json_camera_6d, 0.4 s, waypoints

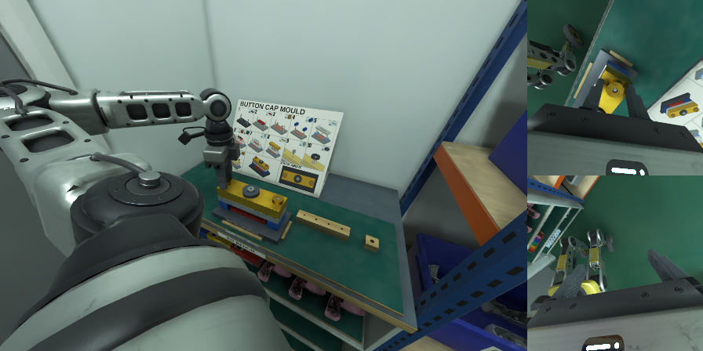R 294 310 -96, 0 82 58, 53 49 -69, 110. L -109 13 511, 0 81 58, 16 -57 80, 40. Base. Head 58 35. Camera 1251, 0 -82 -58
{"right": {"position": [0.294, 0.310, -0.096], "rotation": [0.849, -0.305, 0.432, 0.529, 0.491, -0.692], "gripper": 0.110}, "left": {"position": [-0.109, 0.013, 0.511], "rotation": [-0.987, -0.096, 0.131, 0.162, -0.573, 0.803], "gripper": 0.040}, "base": [0.000, 0.000, 0.000], "head": [1.014, 0.615]}

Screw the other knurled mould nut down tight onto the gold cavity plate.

{"right": {"position": [0.294, 0.310, -0.096], "rotation": [0.849, -0.305, 0.432, 0.529, 0.491, -0.693], "gripper": 0.110}, "left": {"position": [-0.109, 0.013, 0.510], "rotation": [-0.884, -0.272, 0.379, 0.467, -0.512, 0.721], "gripper": 0.000}, "base": [0.000, 0.000, 0.000], "head": [1.011, 0.615]}
